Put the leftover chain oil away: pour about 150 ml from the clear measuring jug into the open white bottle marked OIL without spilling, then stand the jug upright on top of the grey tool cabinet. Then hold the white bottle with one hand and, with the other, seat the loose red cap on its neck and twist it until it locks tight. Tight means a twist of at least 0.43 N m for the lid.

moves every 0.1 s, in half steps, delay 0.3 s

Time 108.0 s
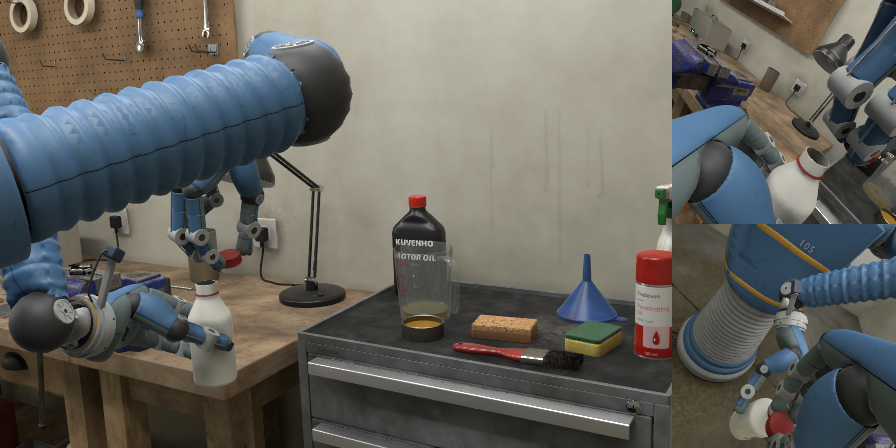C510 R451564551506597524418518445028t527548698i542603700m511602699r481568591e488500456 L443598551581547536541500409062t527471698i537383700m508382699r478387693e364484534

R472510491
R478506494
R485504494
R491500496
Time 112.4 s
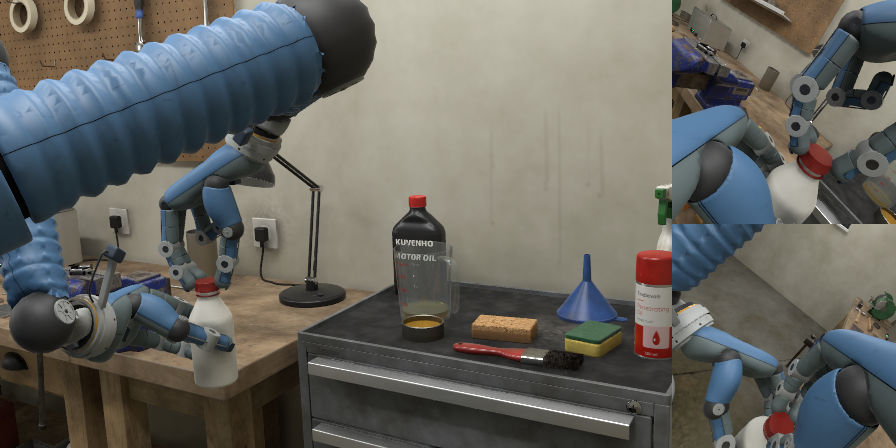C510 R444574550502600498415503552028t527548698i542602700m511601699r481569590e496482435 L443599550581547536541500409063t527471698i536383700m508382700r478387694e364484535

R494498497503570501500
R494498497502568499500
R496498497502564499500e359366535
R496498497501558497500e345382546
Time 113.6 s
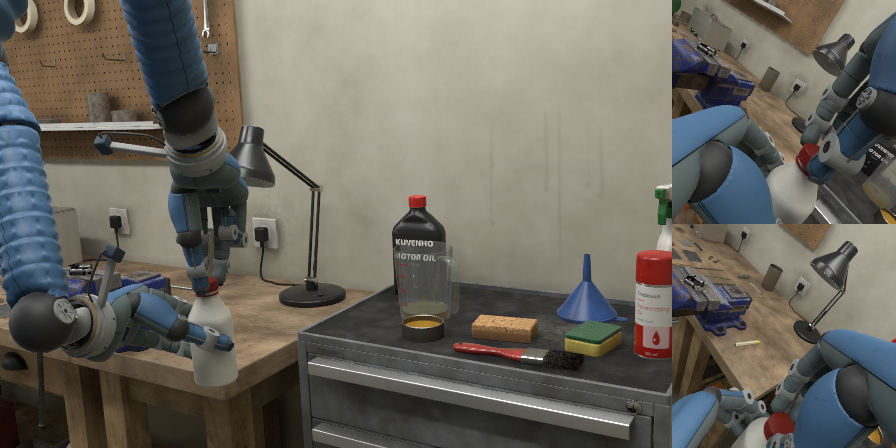C510 R443574550497600500515500599028t527548698i542602700m511601699r481569590e438429439 L443598551581547536541500409063t526471698i536383700m508382700r478387694e364484534

R497500499498574497500e370528543
R495500498498592497500e386536546 Lt502465493i500519496r500505499
R495500498498606497500e431538548
R493498499498610497500e483542555
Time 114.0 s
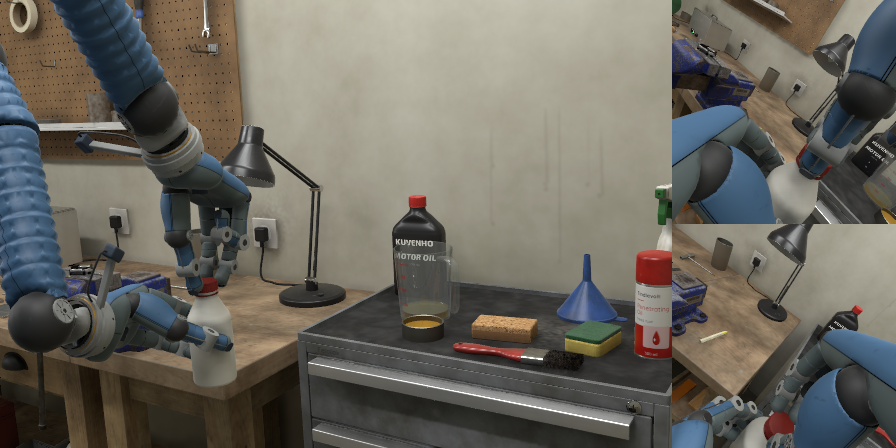C510 R443574550498600500546501589028t527548698i542602700m511601699r481569590e408428446 L443599551580547536541500409063t526471698i536383700m508382700r478387694e364484534

R496500500497600499500t502521494i498488496m500490496e522544559
R497500499497566499500t500505499i500497499m500498499e531534547
Rt500499500i500501500m500501500
Rt500498500i500503500m500502500
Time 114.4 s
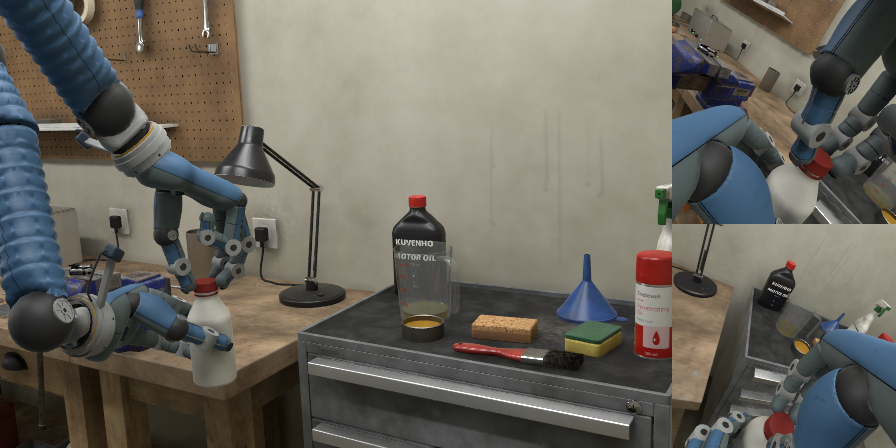C510 R443574550499600501591500540028t527547698i542602700m511601699r481569590e393434454 L443598551580547536541500409063t527471698i536383700m508382700r478387694e364484534

R497498495t501498500i500504500m500503500
Rt501498500m500503500
hold
Rm500502500r500499502
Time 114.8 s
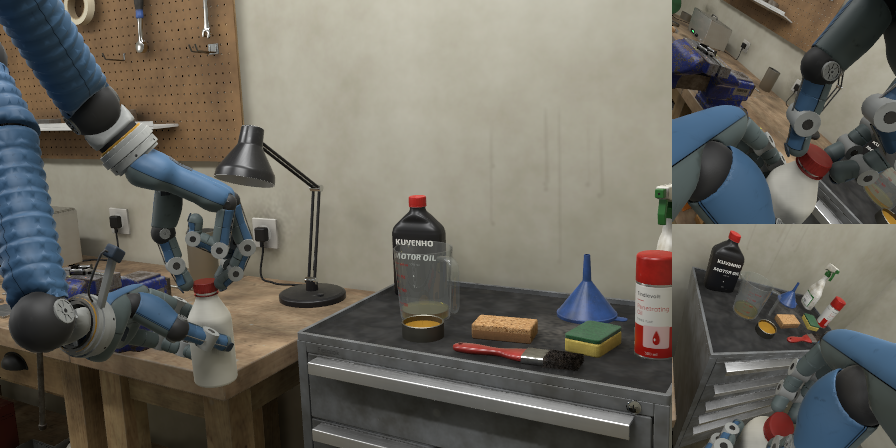C510 R443574550500600500598500520034t526544698i542604699m511603699r481569590e395436457 L443599551580547536541500409063t527471698i536383700m508382700r478387694e364484534

Rr500498508
Ri499500500r500498508
Rr500499509
Rr500498508
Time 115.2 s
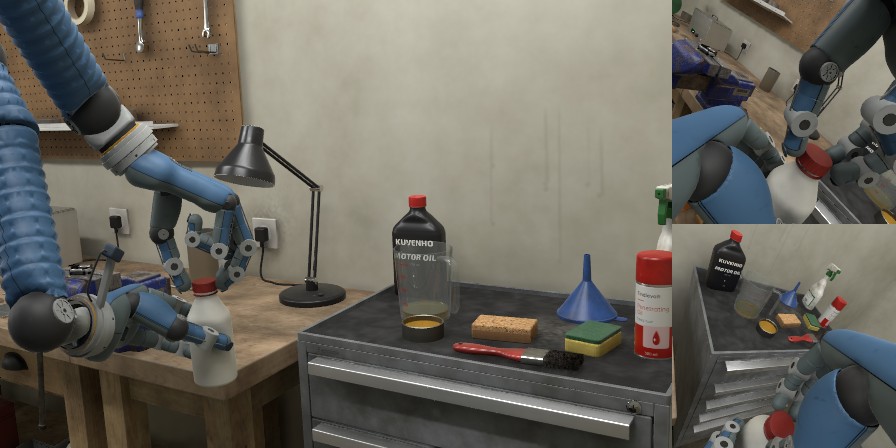C510 R443574550499600500598501521038t527543698i542607699m511606699r481569591e395436457 L443598551581547536541500409063t527471698i536383700m508382700r478387694e364484534

Rr500498507
hold
hold
hold
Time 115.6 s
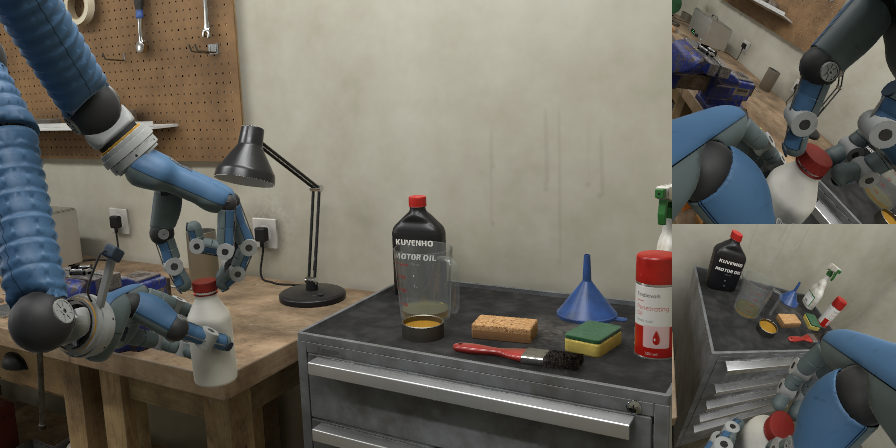C510 R443574550499600500598501521038t527543698i542607699m511606699r481566602e395436457 L443598551581547536541500409063t527471698i536383700m508382700r478387694e364484534

hold
R501498497r500500501
hold
hold
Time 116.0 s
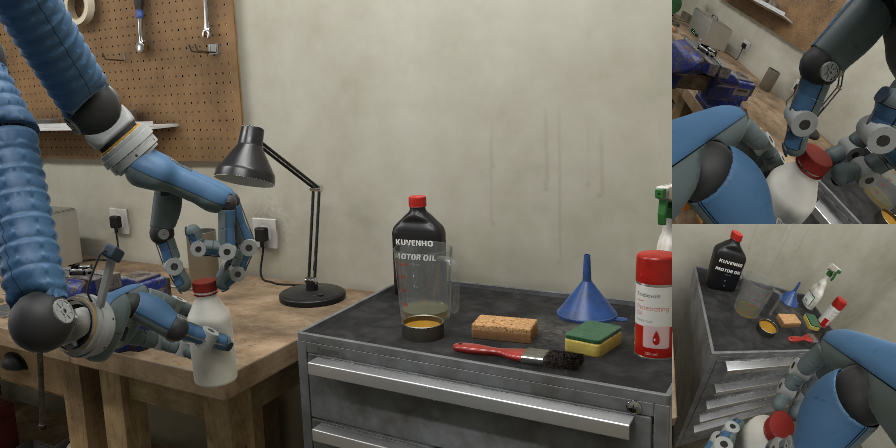C510 R443574550499600500598501521038t527543698i541607699m511606699r481565606e395436457 L443598551581547536541500409063t527471698i536383700m508382700r478387694e364484534

hold
R499502498e519510513
R499504498t500505500i500497500m500496500e524510514
R499506498i500496500e524510514
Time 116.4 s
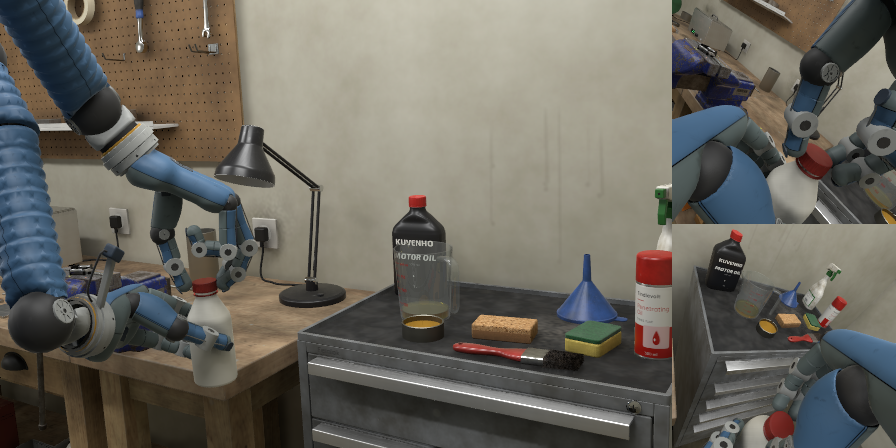C510 R443574550499600500598501521038t527543698i541607699m511606699r481565607e395436457 L443598551581547536541500409063t527471698i536383700m508382700r478387694e364484534

Rt500501500i500496500m500496500
Ri500501500m500495500
Rt500507498i500498499m500498499r500500499
R498498497t502521495i499492498m500494497r500500496
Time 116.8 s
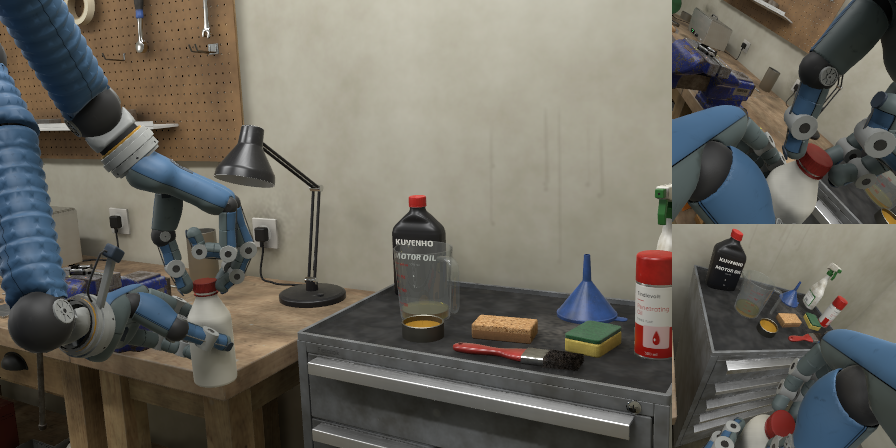C510 R443575550499600500598501521033t527545698i542604700m511603699r481565607e397436457 L443599551580547536541500409063t527471698i536383700m508382700r478387694e364484534

Rt503533490i498486496m499488495r500500495
Ri498486496m499487495r500500495
R499498498500506500500t503530490i498485495m499486494r500500495
R499498498500532500500r500501495e543526531
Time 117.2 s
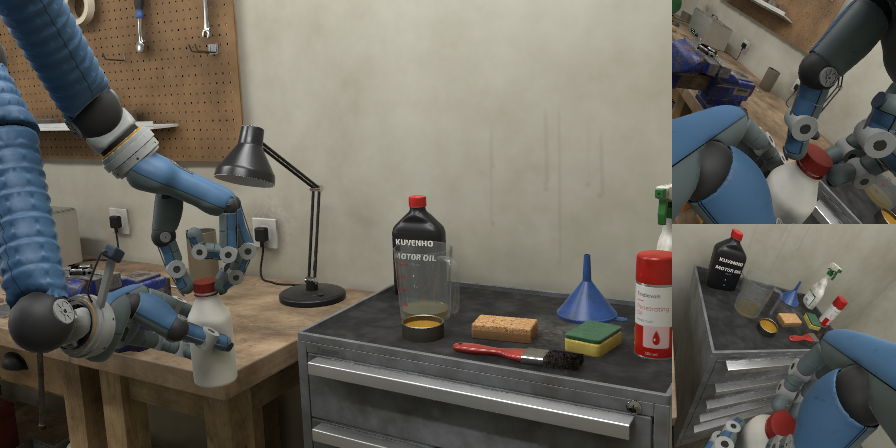C510 R443575550499600500598501521030t527547698i542604699m511602699r481565604e397436457 L443599551580547536541500409063t527471698i536383700m508382700r478387694e364484534

R497498499500564500500t503531490i498484495r500501496e579546552
R498498501500586500500r500501496e612568568
R501500502498594501500r500501496e624588577
R501500502499592503500r500501496e623598576
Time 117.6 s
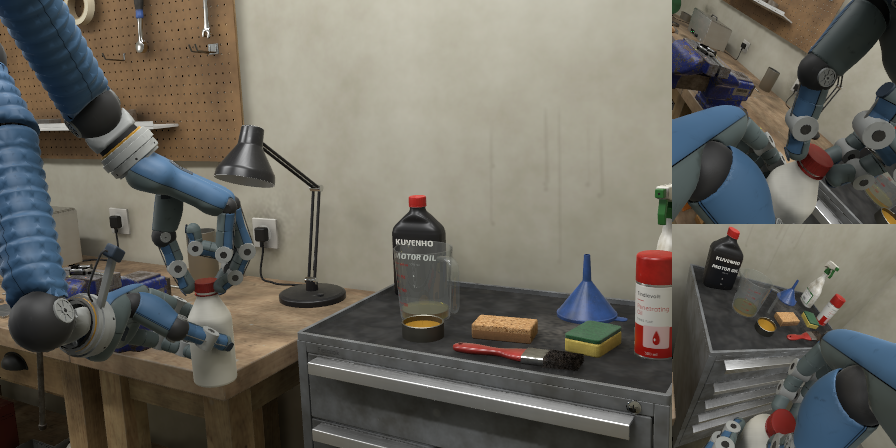C510 R443575550499600500599500511028t527549697i542603699m510601699r481566597e401438460 L443598551580547536541500409063t527471698i536383700m508382700r478387694e364484534

R502500499499588503500e611604571
R503498496499578503500r500502497e580596561
R503498496499566503500
R501498497499554503500
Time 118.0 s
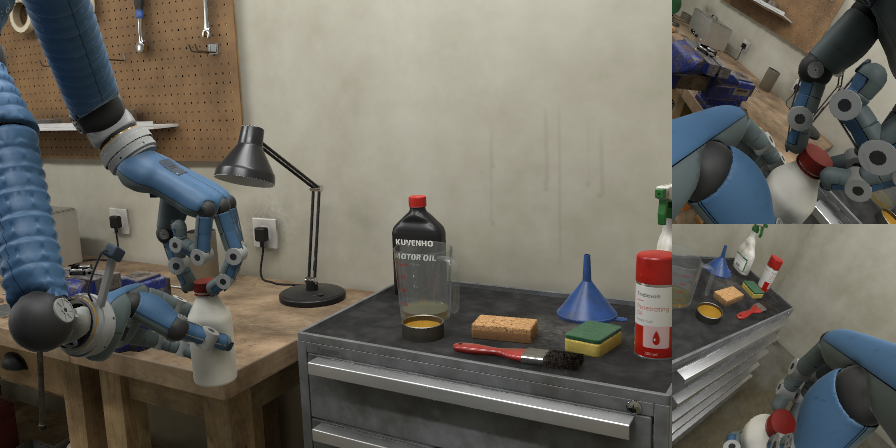C510 R442575551501600501593500464028t526549697i542603699m510601699r481567593e414448469 L443598551580547536541500409063t527471698i536383700m508382700r478387694e364483534

R501498497499546503500t509531490i497485496m500484494
R499498498498538501500
R499498498500534500500
R499498498500528500500t513531490e515546523
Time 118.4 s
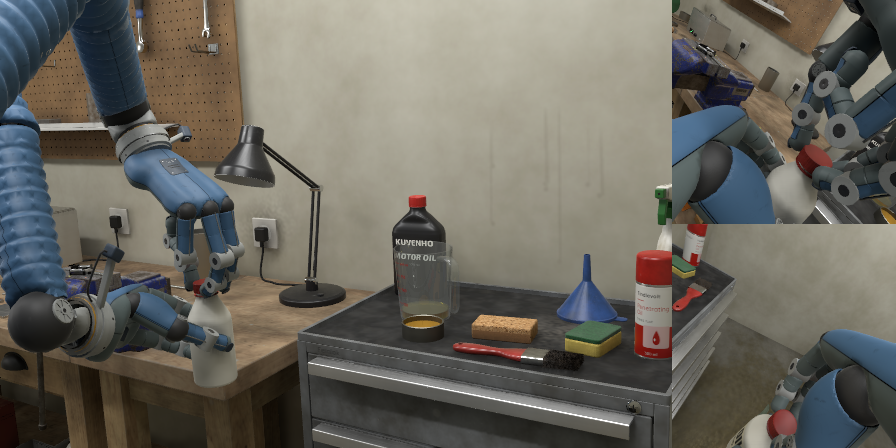C510 R443575550500600500570500429028t521549697i542602699m511603699r481569590e423460476 L443598551581547536540500409063t526471698i536383700m508382700r478387694e364483534

R499496498501526502500
R500496496501520502500 Lt504465492m499511497
R500498496501514502500t515531491m498482493
R498498497500510500500t516531491
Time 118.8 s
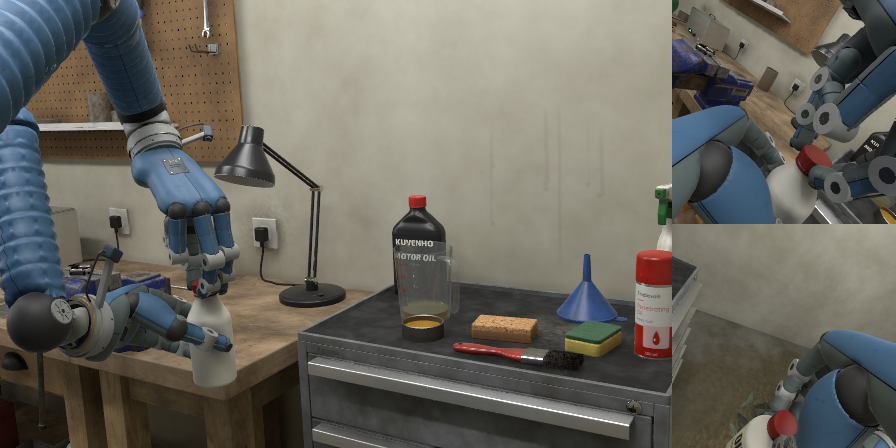C510 R443576551500600500554499416028t519549697i542601699m512604699r481569590e424465480 L443598551581547536540501408063t526471698i537383700m508381700r478386694e364483534

R498496497500508500500
R498496497500508500500t517532490
R499498498501508502500
R499498498501508502500t518532490
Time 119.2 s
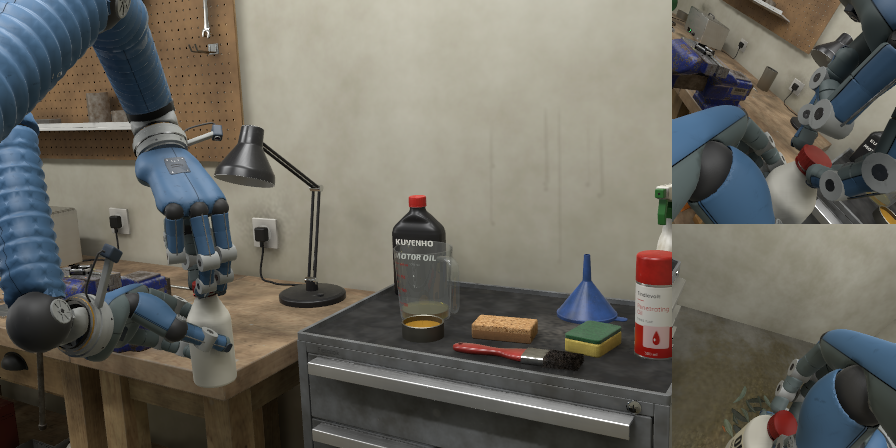C510 R443576551500600499546500411028t519549697i542601699m511604699r481569590e425468481 L443598551581547535540501408063t526471698i536383700m507381700r478386694e364483534

hold
R500496496t519532490
L499496498500494500500
Lt505465493
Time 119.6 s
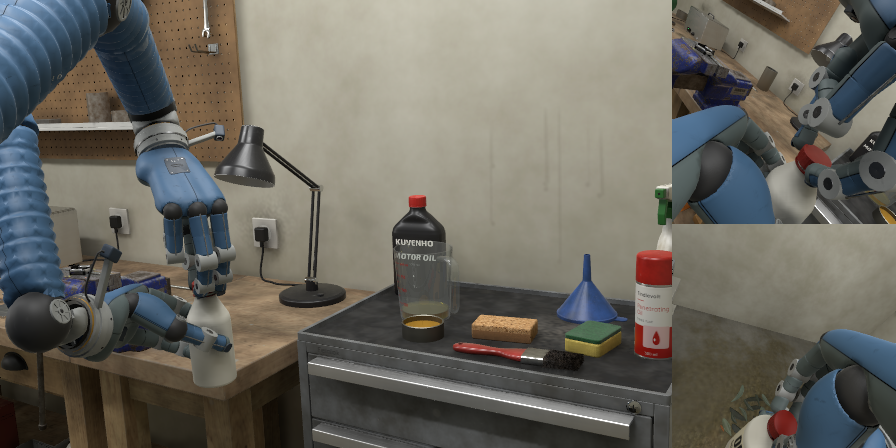C510 R443576551500600499544500410028t520549697i542601699m511604699r481569590e426468481 L443598551581547535539500408063t526471698i536383700m507381700r478386694e364483534

R498498497500500500500t519532489i497486495 L499496498500498500500
hold
Rt520533489
hold
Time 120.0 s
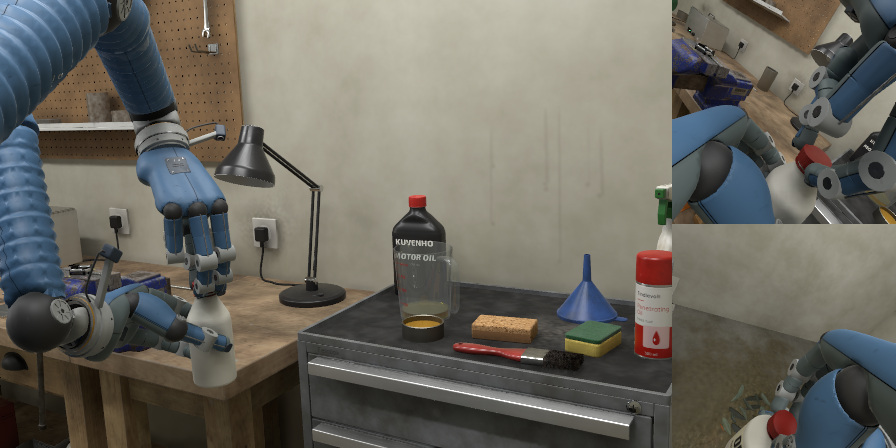C510 R443575551499600500544500410028t521549697i542601699m511603699r481569590e426468481 L443598551581547535540501408063t526471698i536383700m507381700r478386694e364483534

L497496499500494500500
Rt510516496i498492498m499491497
Rt499500500i500499500m500500501
Rt500499500i500502500m500501500 L499496498499494498500
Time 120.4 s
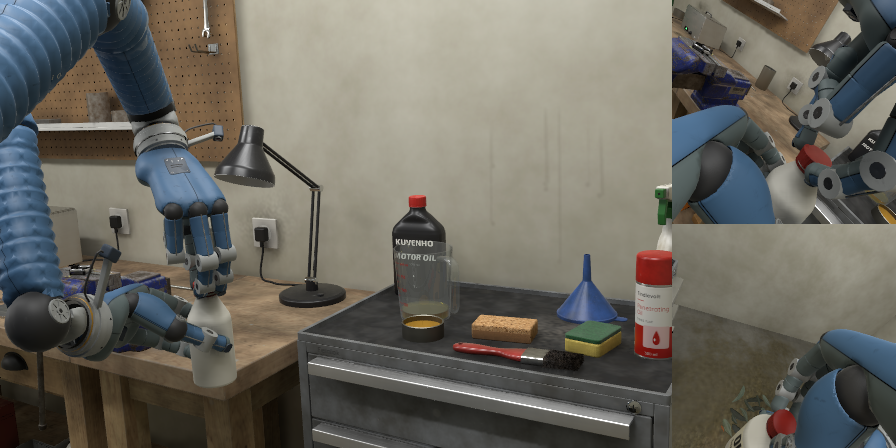C510 R443576551500600499546500411028t523549697i543602699m511603699r481569590e425468481 L443599551581547534538501408063t526471698i536383700m507381700r478386694e364483535

Rt501498500i500503500m500503500
Rt502498500i500504500m500504500
Rt503492500i500508500m500508500r500498504 L498496497
Rt504487500i500510500m500509499r500497509
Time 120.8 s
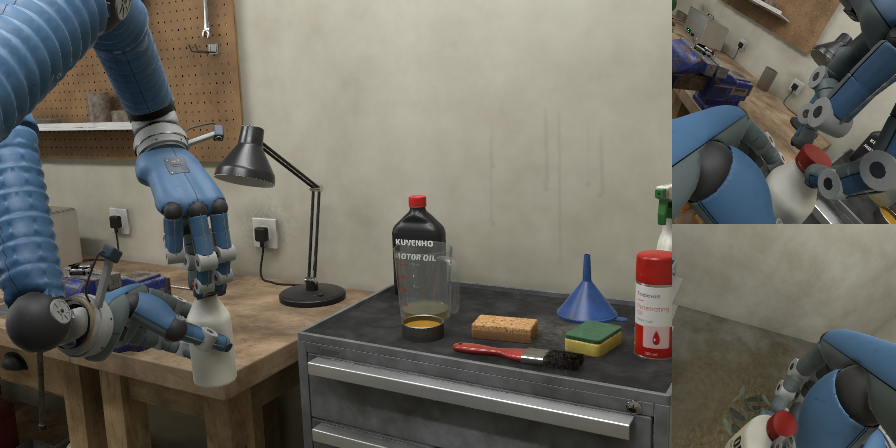C510 R443576551500600499545500411032t521546697i543603699m511604700r481569590e426468481 L443599551581547536540501408063t527471698i536383700m507382700r478387694e364484534

Rt504489500r500496510 L498496497500502500500
Rt502496500i499504500m500504500r500499509
Ri499502501r500499507
Rr500500505 L499496498500502500500
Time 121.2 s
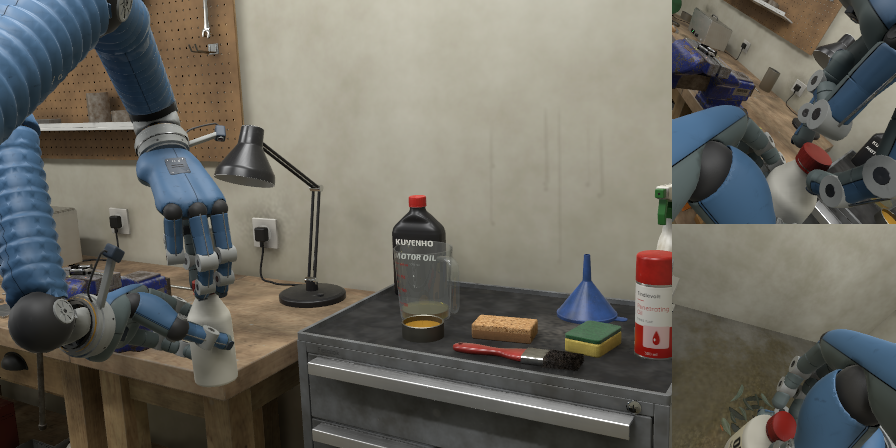C510 R443576551499600499544500410053t525535698i543613699m511614699r481566597e426468481 L443598551581547536541500409062t529471698i536383700m507382700r478388693e364484534

hold
hold
hold
R499490498t500494500i500507499m500507500
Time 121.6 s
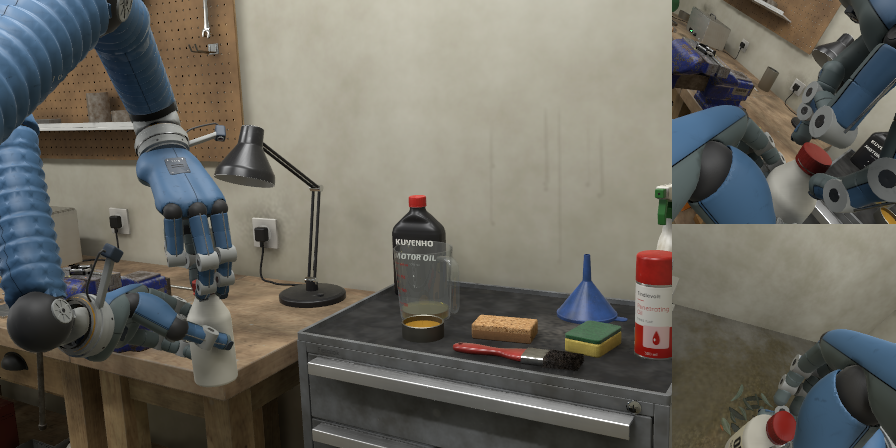C510 R443576551499600499544500410057t526533698i542616700m511616699r481565606e426468481 L443598551581547535540500408062t529471698i536383700m507382700r478388693e364483535

R499480498 Lt501465492
R500464496i500505500
R502450492500498500500
R512438484500492500500
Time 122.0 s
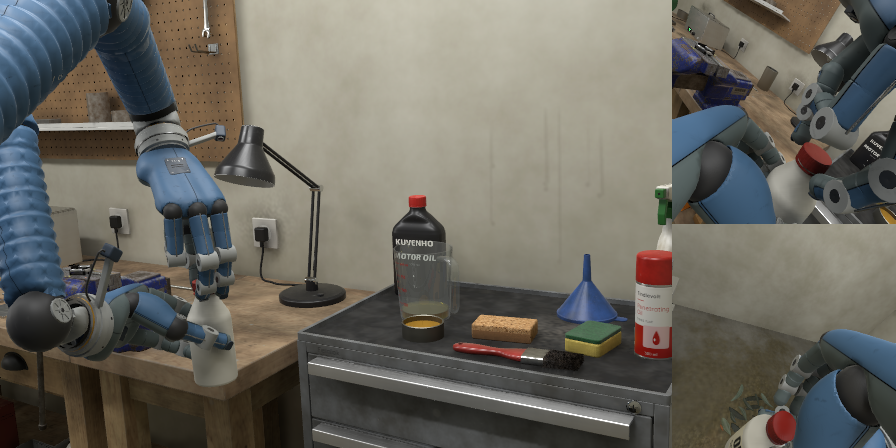C510 R443575551499600499544500410064t526530698i542620699m511620699r481565606e426468481 L443598551581547535540500408062t529471698i536383700m507382700r478388693e364483535

R524434473500484500500e515462473
R538440461500476500500e524450461 L503496501500502500500t500465492m501510497
R549452448500468500500e533442449 L510494510
R558462440500462500500e536438441 L527492531500504500500
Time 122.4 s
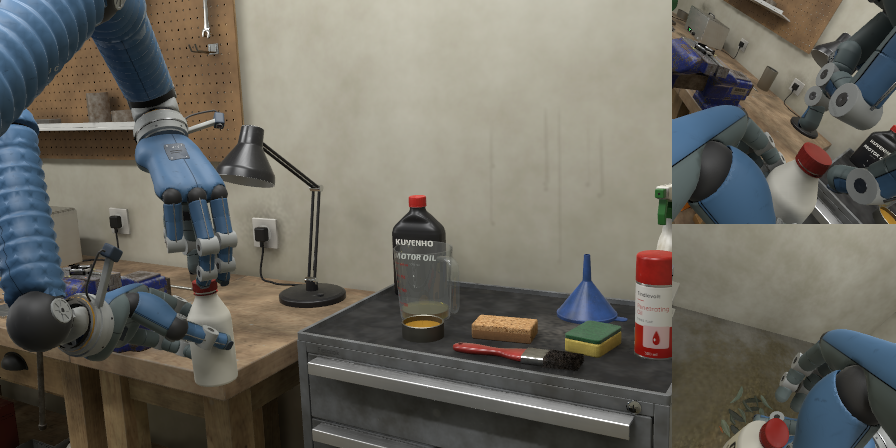C510 R444567550500600500546500411070t526528697i542623700m511623699r481565606e425461477 L443598551581547535540500408062t529471698i536383700m507382700r478388693e364483535

R564466434500458500500e541436434 L545486552500508500500
R566468433499458498500e543440430 L561484571500510500500
R566468433497460499500 L570480584500512500500
R566470433497460499500 L575478593500512500500
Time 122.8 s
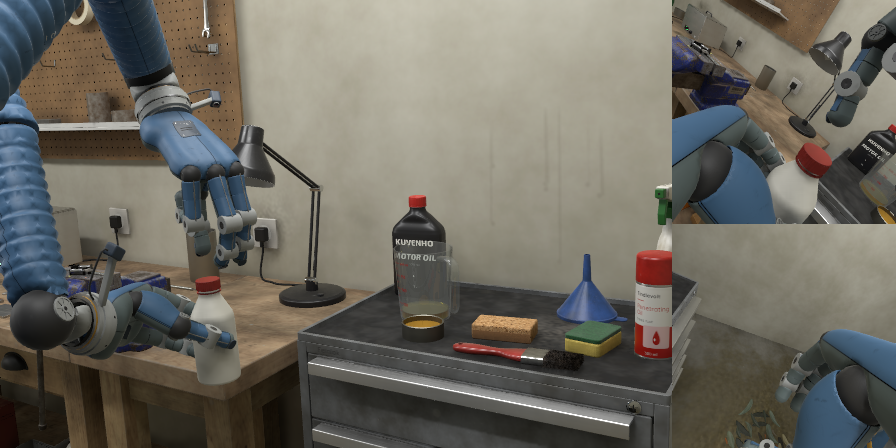C510 R453560541499600501563501423070t526528697i542623700m511623699r481565606e431447464 L446598554582547534538500408062t528471698i536383700m507382699r478388693e362483536

R567468432497458499500e546456422 L581476599500514500500t499465492
R566470433499458498500e550458417 L584476600501514502500
R563470433499460498500e551466414 L583478603501514502500
R559472437499462498500e549472420 L583480603501514502500
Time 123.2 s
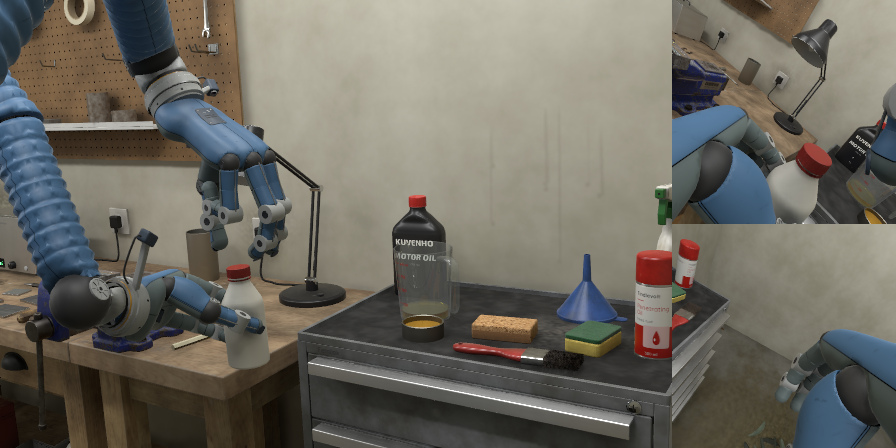C510 R463556532499600501579501439070t526528697i542623700m511623699r481565606e437438453 L457596566584546529532500405062t528471698i536383700m507382699r478388693e359482539

R555472442499466498500e546480423 L583482603500514500500
R544476452499472498500e539488439 L580486602500514500500
R531482465498480497500e529496461 L578488598500512500500
R516488480 L571494591502510499500
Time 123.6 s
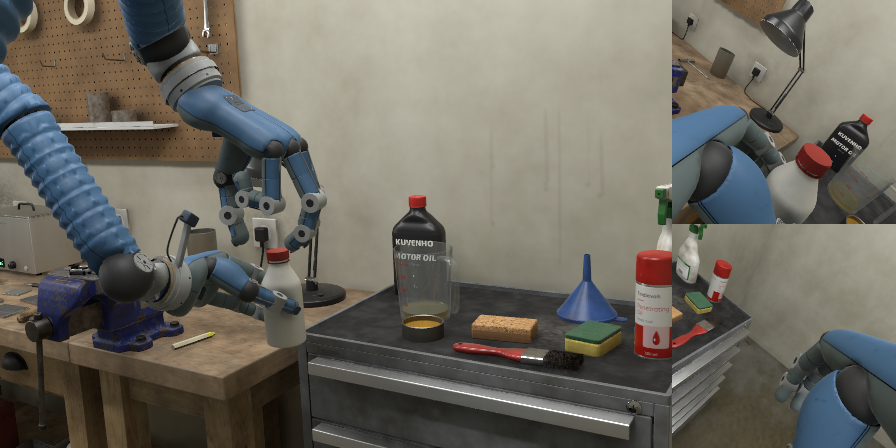C510 R476551519499600501593501464070t526528697i542623700m511623699r481565606e447428431 L475594585586547520522500403062t528471698i536383700m507382699r478388693e355485544

R504492491499496498500 L564496581502508499500
L552504567502504499500
L542506554502502499500
L529512536
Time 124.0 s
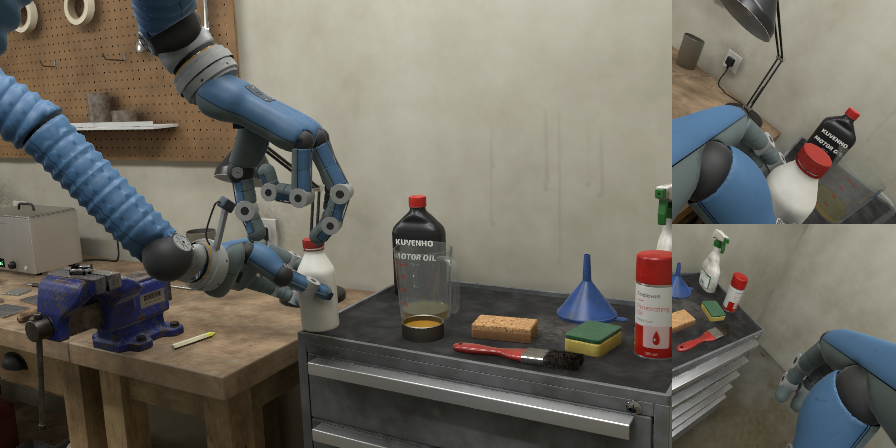C510 R481548513500600501597501476070t526528697i542623700m511623699r481565606e450426423 L489593602587547512514499401062t528471698i536383700m507382699r478388693e356493547

L519516521
L509516511
L502514503
L498508501
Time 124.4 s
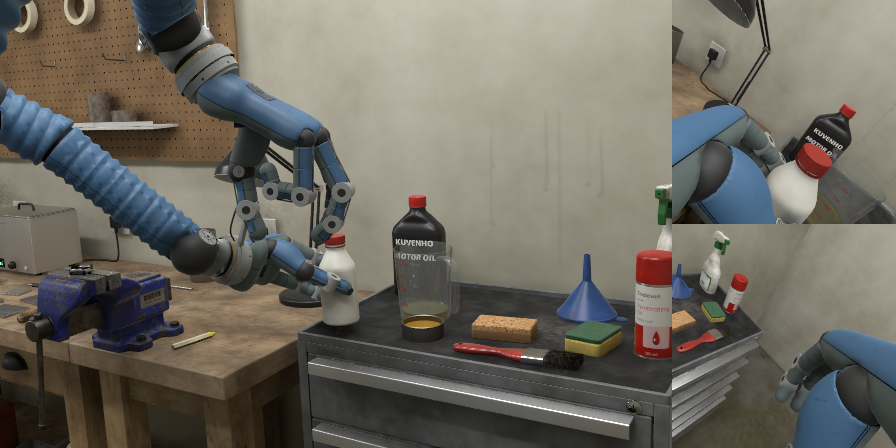C510 R482548513500600501597500476070t526528697i542623700m511623699r481565606e450426423 L497596611588547509510499401062t527471698i536383700m507382699r478388693e359501547

hold
hold
Lt498465492
hold
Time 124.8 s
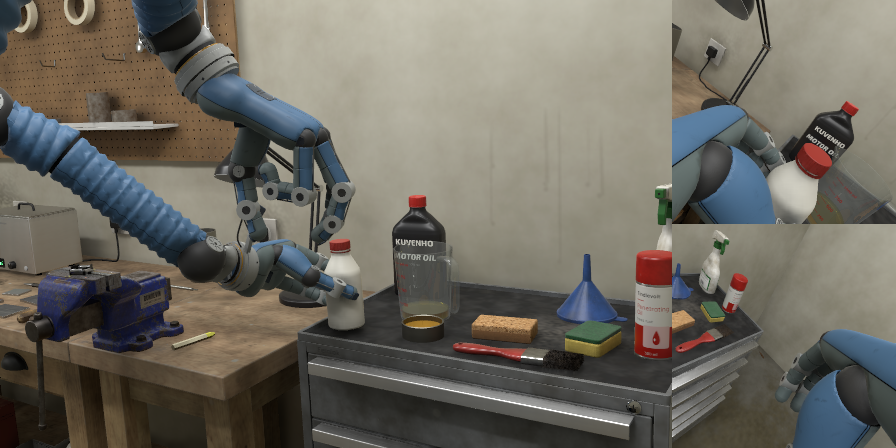C510 R482548513500600501597500476070t526528697i542623700m511623699r481565606e450426423 L499598612588547510511500401062t527471698i536383700m507382699r478388693e360504546

hold
hold
hold
R496496500
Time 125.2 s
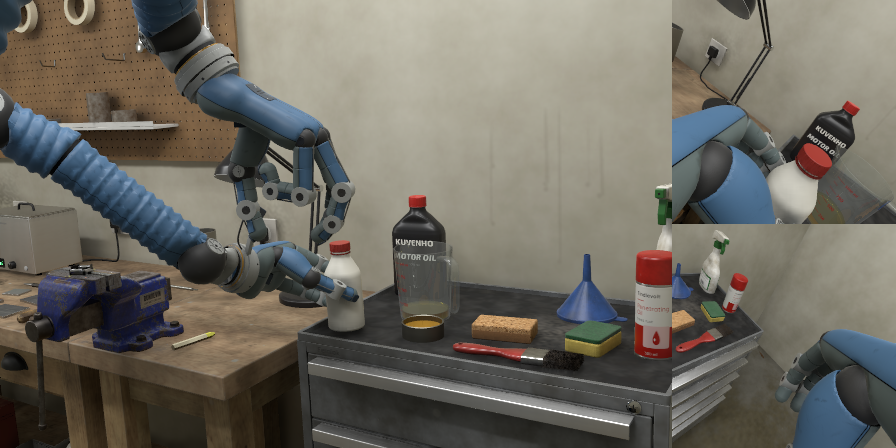C510 R481548513500600500597500476070t526528697i542623700m511623699r481565606e450426423 L499599612588547510512500401062t526471698i536383700m507382699r478387694e360505546

hold
hold
L496498500
L496502500
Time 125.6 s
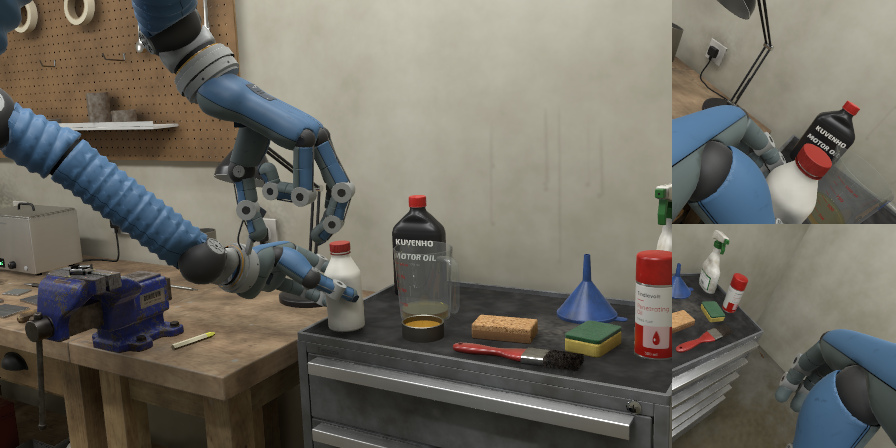C510 R481548513500600500597501476070t526528697i542623700m511623699r481565606e450426423 L499599612588547510512500401062t526471698i536383700m507382699r478387694e360505546

L495508498
L496510497
L496510497
L496510500
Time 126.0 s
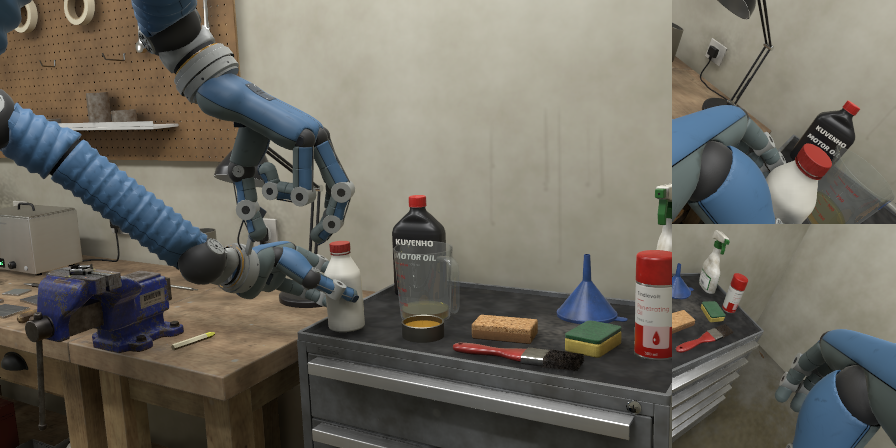C510 R481548513500600500597500476070t526528697i542623700m511623699r481565606e450426423 L499599612588547510512500401062t526471698i536383700m507382699r478387694e360505546

L495494498
hold
hold
hold
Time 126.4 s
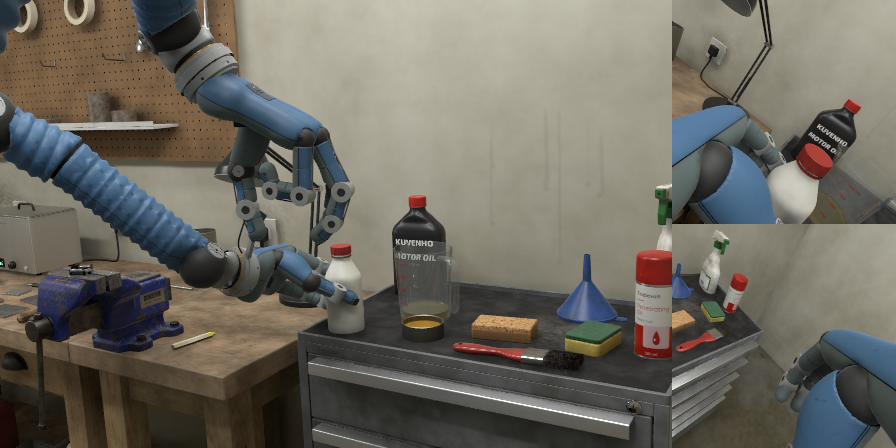C510 R481548513500600501597500476070t526528697i542623700m511623699r481565606e450426423 L499600612588547511512500401062t527471698i536383700m507382699r478387693e361506546

hold
hold
L497496499t500479497i500511498m500506499r500503499
Lt500496500i500502500m500501500r500501500
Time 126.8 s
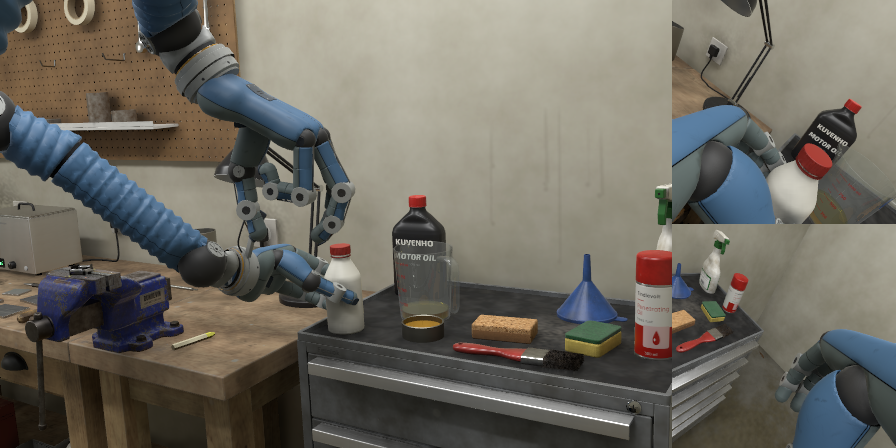C510 R481548514500600500597501476070t526528697i542623700m511623699r481565606e450426423 L498600612588547510512500401062t527471698i536383700m507382699r478387693e360506546

Lt500501500i500499500m500499500r500499500
Lt500502500i500497500m500497500r500497500
Lt500502500i500496500m500496500r500496500
Lt500504500i500494500m500494500r500491500
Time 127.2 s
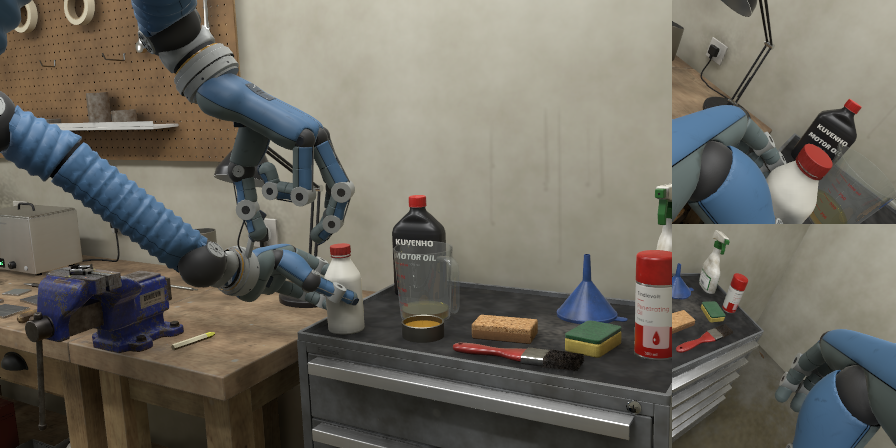C510 R481548513500600501597500476070t526528697i542623700m511623699r481565606e450426423 L498600612588547510512500401065t526473698i536383700m507381700r478387693e360506546

Lt500512500i500487500m500487500r500482500
Li500487500m500488500r500482500
Lm500492500
hold
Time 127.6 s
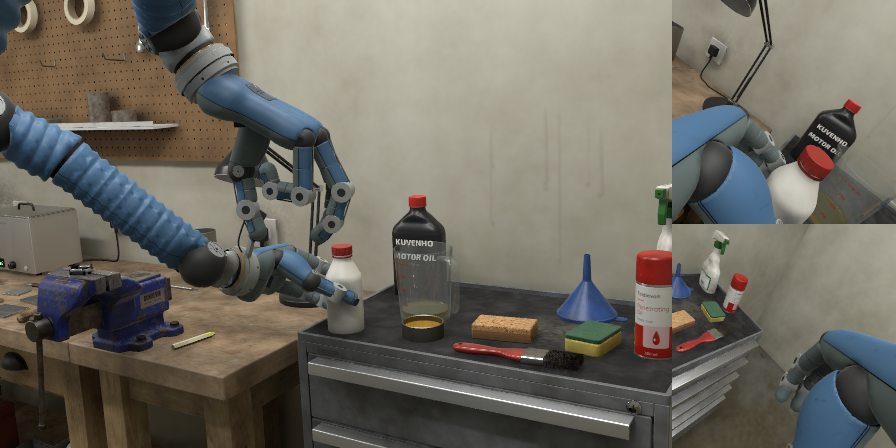C510 R481548513500600501597501476070t526528697i542623700m511623699r481565606e450426423 L499600612588547510512500401075t526477698i536376700m507375700r478379694e361506546

Li501499500
hold
hold
hold
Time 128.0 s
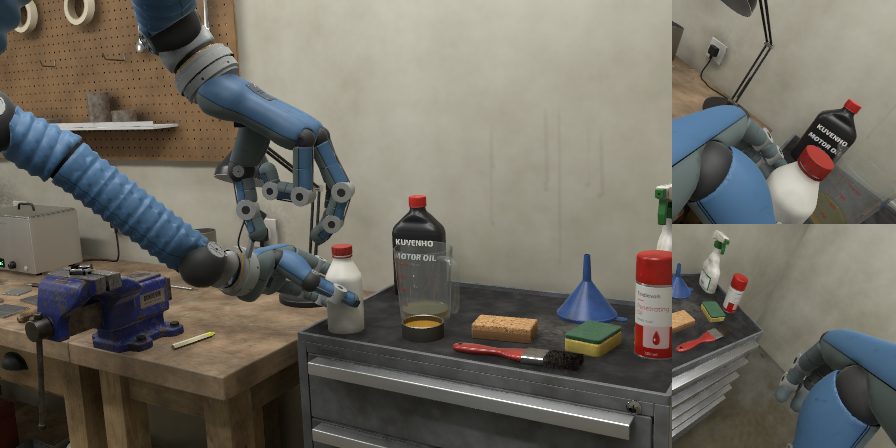C510 R481548513500600500597501476070t526528697i542623700m511623699r481565606e450426423 L499600612588547510512500401095t526486698i536365700m507365700r478364694e361506546

hold
hold
hold
hold
